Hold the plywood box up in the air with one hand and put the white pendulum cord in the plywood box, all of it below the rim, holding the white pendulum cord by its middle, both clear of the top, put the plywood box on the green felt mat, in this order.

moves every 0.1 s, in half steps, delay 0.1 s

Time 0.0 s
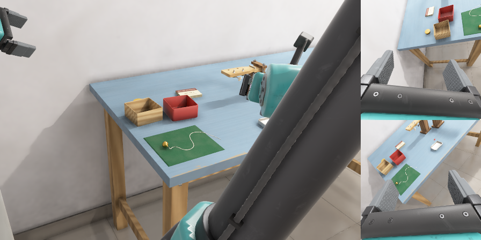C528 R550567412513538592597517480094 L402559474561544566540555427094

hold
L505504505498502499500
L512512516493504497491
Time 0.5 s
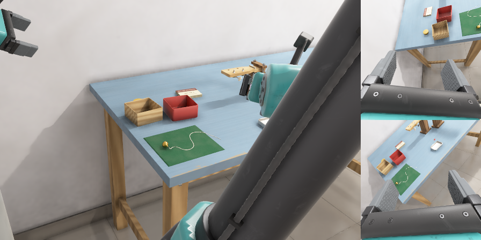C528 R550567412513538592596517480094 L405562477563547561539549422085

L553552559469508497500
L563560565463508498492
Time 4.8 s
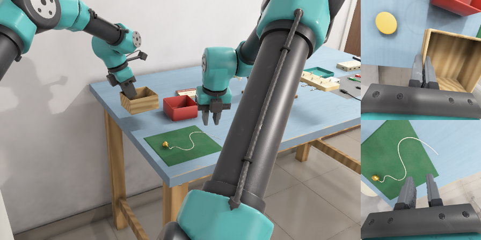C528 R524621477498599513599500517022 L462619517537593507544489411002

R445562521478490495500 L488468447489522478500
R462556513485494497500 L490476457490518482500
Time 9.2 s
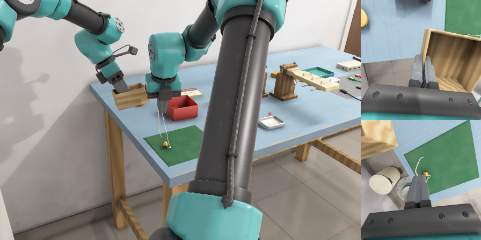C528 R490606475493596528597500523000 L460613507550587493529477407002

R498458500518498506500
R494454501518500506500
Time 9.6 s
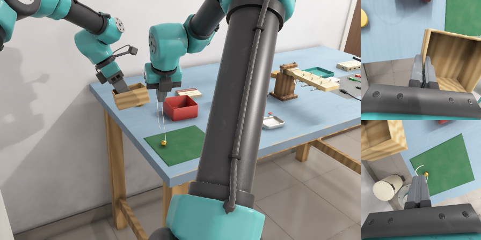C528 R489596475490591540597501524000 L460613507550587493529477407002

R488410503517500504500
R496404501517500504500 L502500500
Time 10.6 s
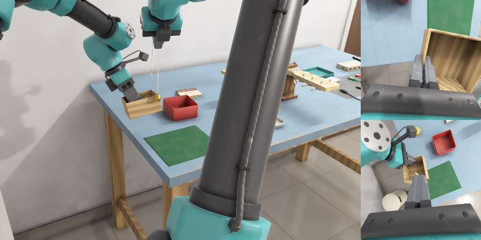C528 R488559475484578560597500525000 L471614493550587494529477407002

L534502459
L521500475
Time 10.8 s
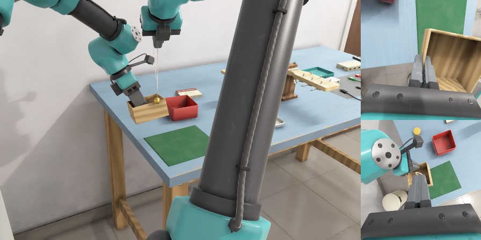C528 R488558475484578560597500525000 L477614485550587494529477407002

L507500488
hold
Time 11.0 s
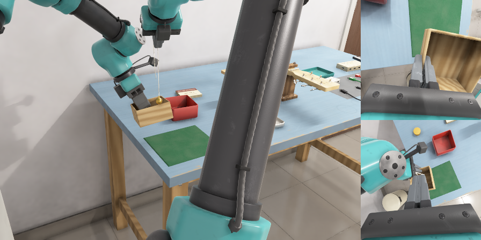C528 R488558475484578560597500525000 L478614483550587494529477407002

hold
hold
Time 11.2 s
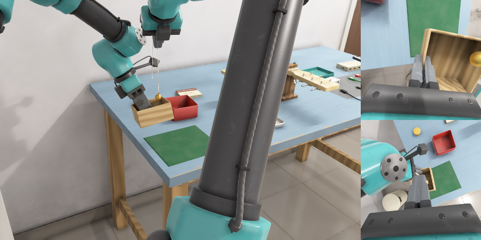C528 R488558475484578560597500525000 L479614483550587494529477407002

hold
hold
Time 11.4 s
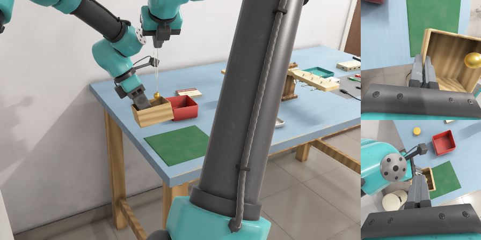C528 R488558475484578560597500525000 L478614483550587494529477407002

hold
hold
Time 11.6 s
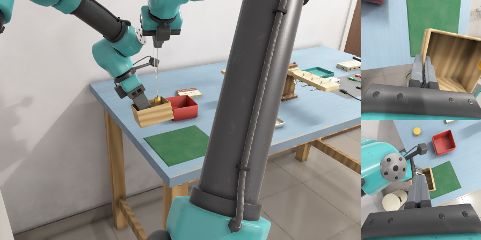C528 R488558475484578560597500525000 L478614483550587494529477407002

hold
hold
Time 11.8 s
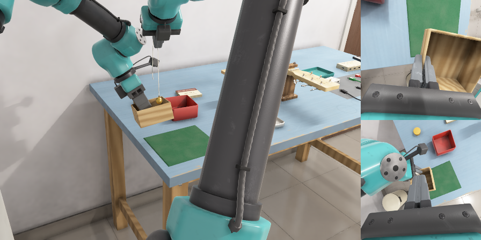C528 R488558475484578560597500525000 L478614483550587494529477407002

hold
hold
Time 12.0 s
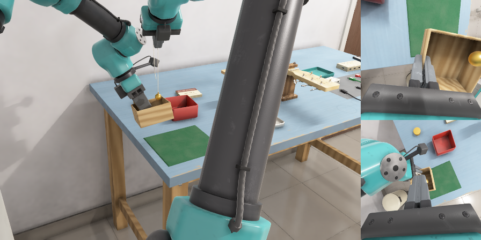C528 R488558475484578560597500525000 L478614483550587494529477407002

hold
hold
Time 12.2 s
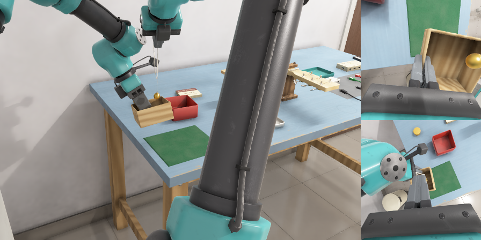C528 R488558475484578560597500525000 L478614483550587494529477407002

hold
hold
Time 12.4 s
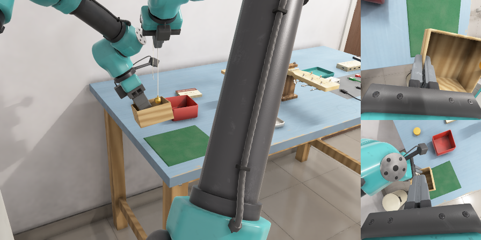C528 R488558475484578560597500525000 L478614483550587494529477407002

hold
hold
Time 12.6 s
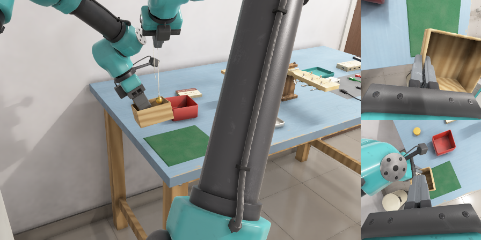C528 R488558475484578560597500525000 L478614483550587494529477407002

hold
hold
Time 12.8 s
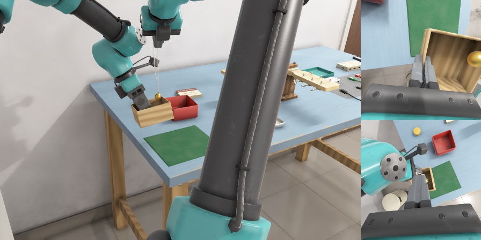C528 R488558475484578560597500525000 L478614483550587494529477407002

hold
hold
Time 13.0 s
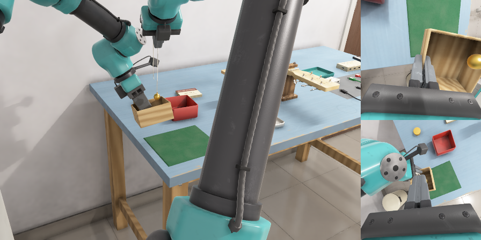C528 R488558475484578560597500525000 L478614483550587494529477407002

hold
hold
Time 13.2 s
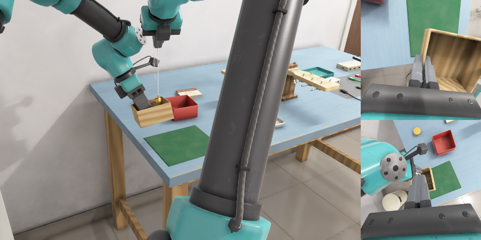C528 R488558475484578560597500525000 L478614483550587494529477407002

hold
hold
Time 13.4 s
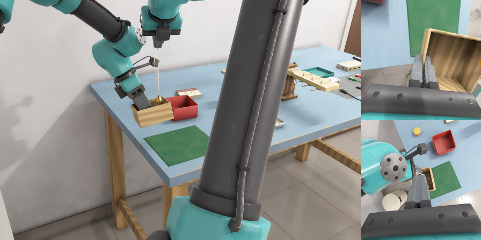C528 R488558475484578560597500525000 L478614483550587494529477407002

hold
hold
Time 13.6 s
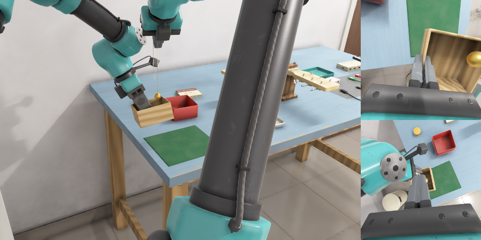C528 R488558475484578560597500525000 L478614483550587494529477407002

hold
hold
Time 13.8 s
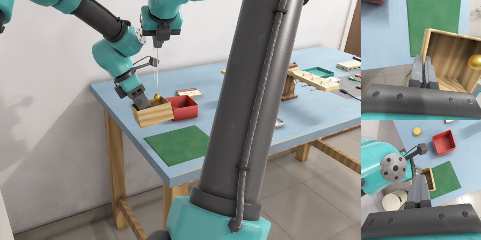C528 R488558475484578560597500525000 L478614483550587494529477407002

hold
hold
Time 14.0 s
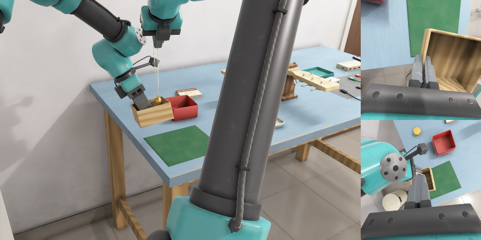C528 R488558475484578560597500525000 L478614483550587494529477407002

hold
hold
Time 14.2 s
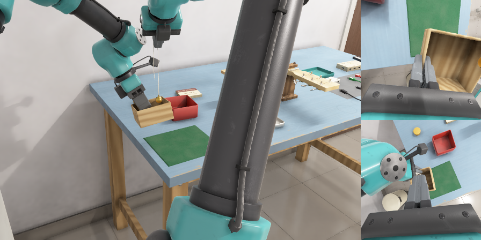C528 R488558475484578560597500525000 L478614483550587494529477407002

hold
R500506500502500500500
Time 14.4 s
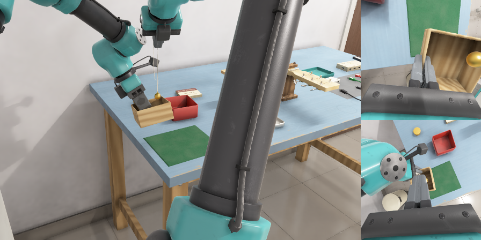C528 R488558475484578560597500525000 L478614483550587494529477407002

R500514500
R500528500
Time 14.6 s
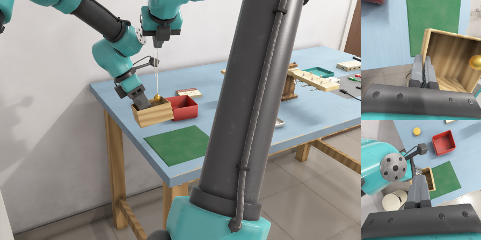C528 R488559475485578561597500525000 L478614483550587494529477407002

R500540500
R500550498
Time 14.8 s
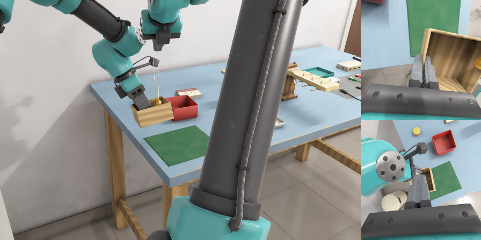C528 R488563475485578561597500525000 L478614483550587494529477407002

R500554498
R500558500
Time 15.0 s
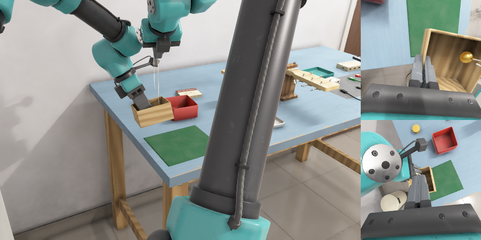C528 R488569475485578561597500525000 L478614483550587494529477407002

R500562500500498500500
R500560502
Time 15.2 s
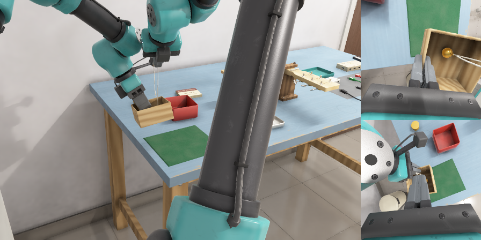C528 R488575475484578561597500525000 L478614483550587494529477407002

R501564504
R499566506
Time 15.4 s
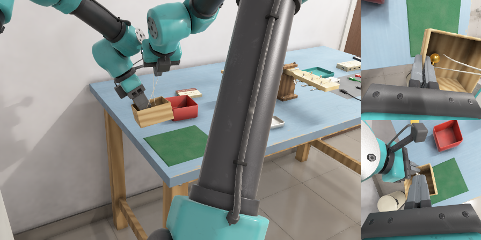C528 R488582475484578561597500526000 L478614483550587494529477407002

R501566506
R501562506
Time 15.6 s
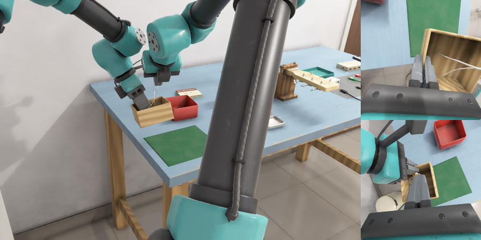C528 R488589476484578561597500526000 L478614483550587494529477407002

R501558504
R500552502
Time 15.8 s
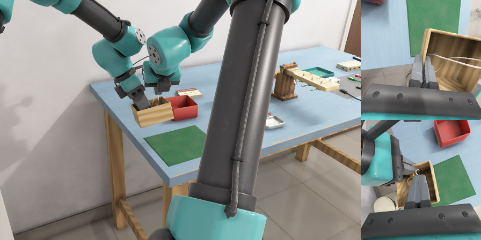C528 R488595476484577561597500526000 L479614483550587494529477407002

R500542502
R500530500
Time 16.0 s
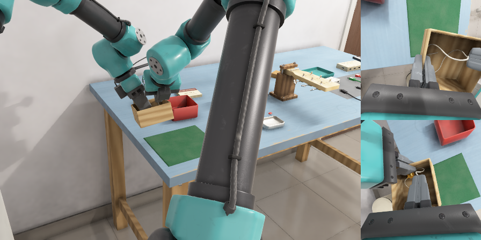C528 R488600477484577561597500526000 L478614483550587494529477407002

R500516500
R500508500
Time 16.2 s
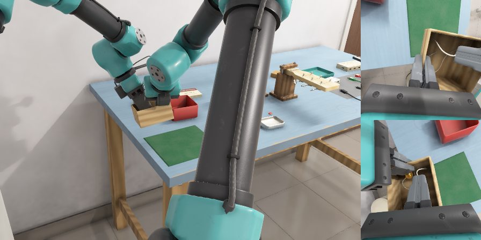C528 R488604477484577561597500526000 L478614483550587494529477407002

hold
hold
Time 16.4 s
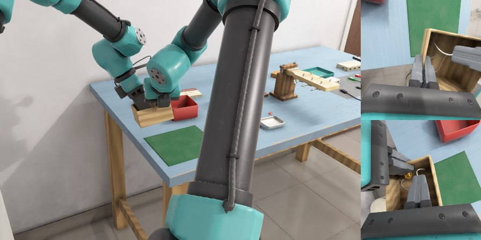C528 R488605477484578561597500526000 L478614483550587494529477407002

R500500500500500500513
hold
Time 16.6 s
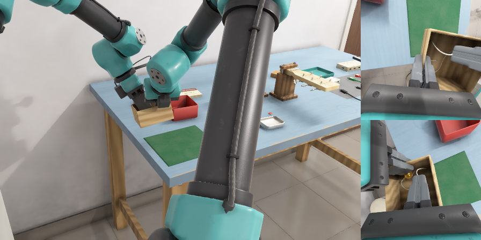C528 R488605477484578561597500526000 L478614483550587494529477407002

hold
hold
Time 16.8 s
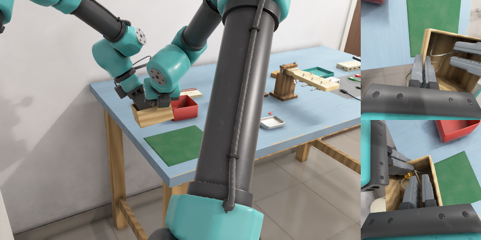C528 R488605477484577561597500526013 L478614483550587494529477407002

hold
R500496498
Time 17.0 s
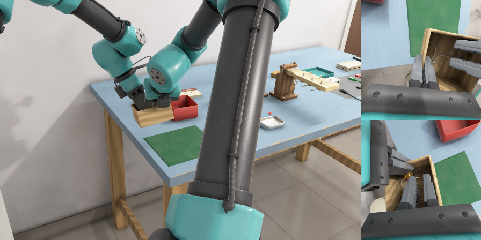C528 R488605477484578561597500526013 L478614483550587494529477407002

R501490496500500500504
R504480491
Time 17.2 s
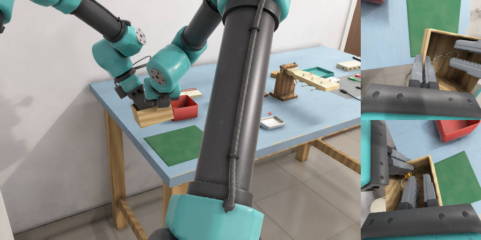C528 R488604477484578561597500525013 L478614483550587494529477407002

R505470485500500500506
R508462473 L500504500
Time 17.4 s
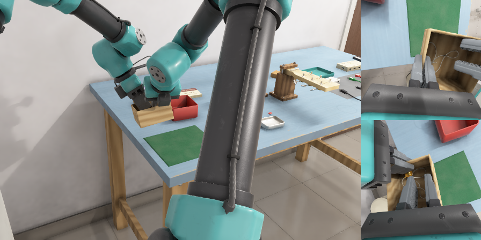C528 R488603476484578561597500526017 L478614483550587494529477407002

R515460459 L502508500
R523462441 L513516501502500501500
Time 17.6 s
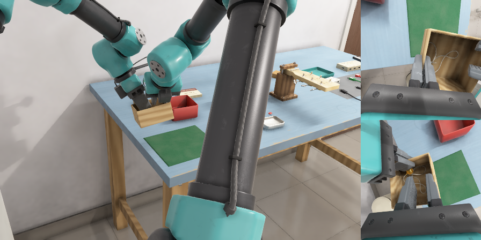C528 R489597472484577561597500525021 L479615483550587493529477407002

R532466427500500500505 L525522502506500507500
R538468415 L544528504509500512500
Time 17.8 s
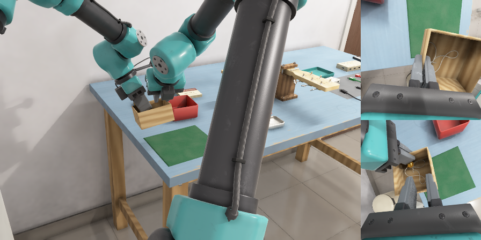C528 R491594467484577561597500525021 L480616483549587494529477407002

R540470408 L561528506512500518500
R541472404 L571528506515500521500
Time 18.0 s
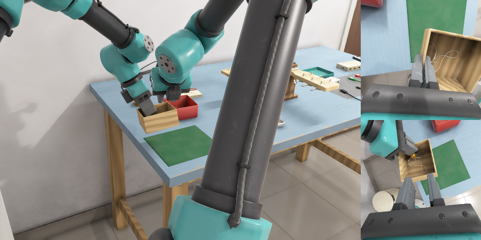C528 R497590455484577562597500525026 L486620484544590498530483406002

R540472406498500500504 L573526505515500521500
R536476416 L563530504512500518500
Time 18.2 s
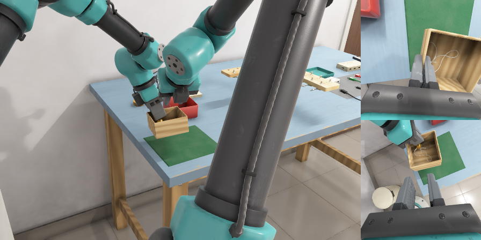C528 R500588447484577562597500525026 L492622484538593502531489405002

R527480432 L546534502511500512500
R520488454500500500500 L527532500506500507500
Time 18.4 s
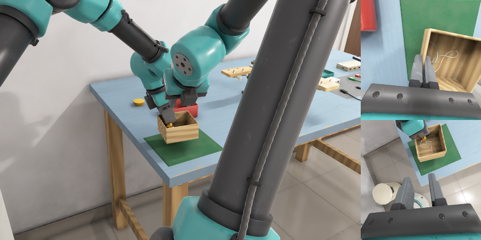C528 R504585438484577561597500525030 L499625485531595506531496405002

R511494477 L511526502
R504498491 L502518501
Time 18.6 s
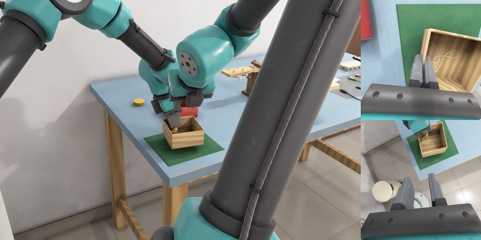C528 R507583432484577561597500525030 L502630485528596508531499405002

L500510500
hold
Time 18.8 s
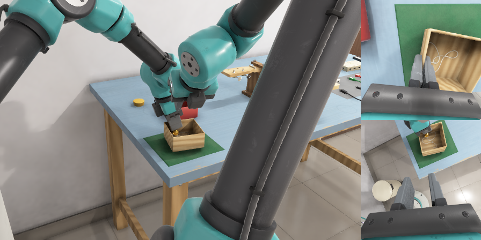C528 R507583431484577561597500525030 L502631485528596508531499405002

hold
hold
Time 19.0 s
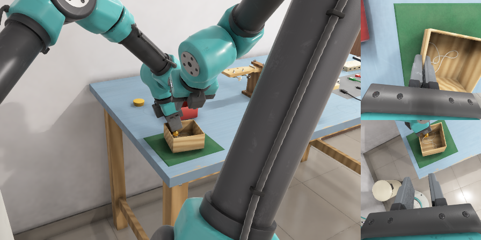C528 R507583431484577561597500525030 L502632485528596508531499405002

L500500500
R500500498 L500506500
L500510500
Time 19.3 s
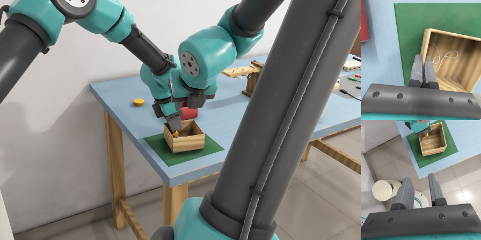C528 R507583431484577561597500525030 L502632485528596508531499405002

R500500500 L500512500
L500512500
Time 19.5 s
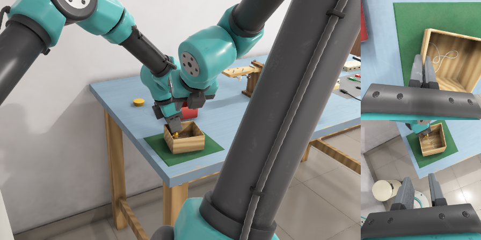C528 R507583431484577561597500525030 L502633485528596508531499405002

R500500500 L500500500
hold
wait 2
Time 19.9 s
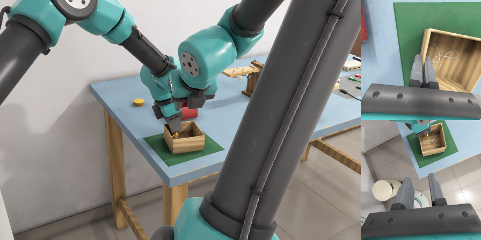C528 R507583431484577561597500525030 L502633485528596508531499405002

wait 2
L500500500502500500516
hold
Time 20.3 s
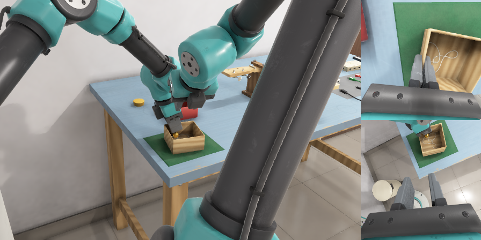C528 R507583431484577561597500525030 L502633485528596509531499405002

hold
hold
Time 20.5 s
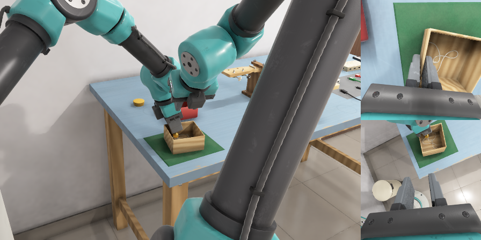C528 R507583431484577561597500525030 L502633485528595509531500405013

hold
hold
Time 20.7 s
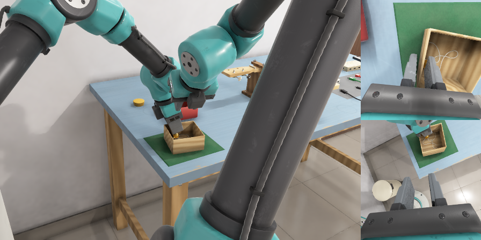C528 R507583431484577561597500525030 L502633485528595509531500405018

L500492498498500500500
L498482499
